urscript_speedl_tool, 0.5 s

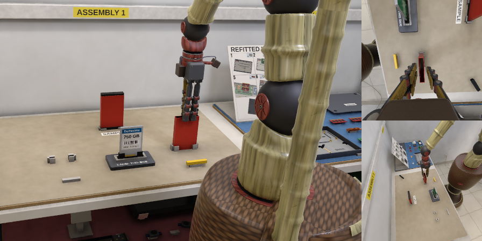R 67 562 1357, 0 100 -1, -36 1 93, 29. Base. Camera 705, 3 40 92, 100 -8 0

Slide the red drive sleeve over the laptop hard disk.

speedl(in_tool([0.000, 0.000, 0.042, 0.00, 0.01, 0.00]), a=5)
rq_move(235)
set_base([0.000, 0.000, 0.000])
